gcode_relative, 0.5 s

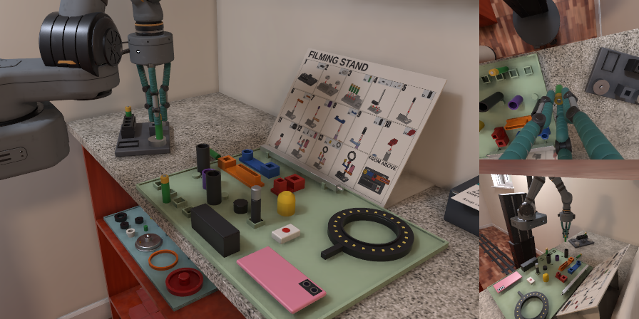R 411 131 1025, 0 0 -100, -51 86 0, 17. Camera -2 -810 1386, 52 74 -43, 82 -57 -1

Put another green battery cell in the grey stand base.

G91 G1 X11.9 Y125.9 Z13.3 A0.0 B0.0 C1.5 S13.0
